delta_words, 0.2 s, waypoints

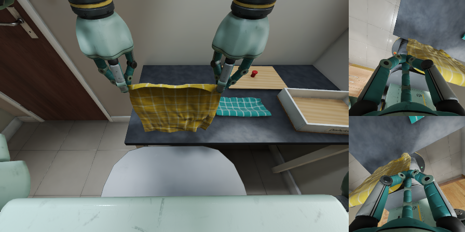R 123 215 256, 3 100 4, 55 2 -84, 1, tips 0 -4 147, 7 3 148, -10 8 148. L -128 214 254, -3 100 4, 63 -1 77, 0, tips 0 4 147, 6 -4 148, -7 -8 148. Base. Camera 1280, 0 81 58, 100 0 0

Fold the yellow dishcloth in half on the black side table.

R right 0 open 8t500514491i480489486m520486486 L right 0 open 11t500484490i481511486m519515487 B500500500
